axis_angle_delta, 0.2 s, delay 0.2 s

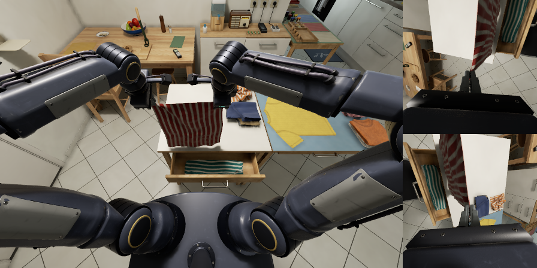R 448 -61 1186, 42 0 -91, 91 0 42, 2. L 447 182 1186, 42 0 -91, -91 0 -42, 2. Base. Head 0 56. Camera 42 0 1572, 56 0 -83, 0 -100 0

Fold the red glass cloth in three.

right position: 2.9 0.0 -2.6; rotation: 0.03 1.00 0.01 0.8; gripper: 0.0
left position: 2.9 0.0 -2.6; rotation: -0.04 1.00 -0.04 0.6; gripper: 0.0
base: 0.0 0.0 0.0
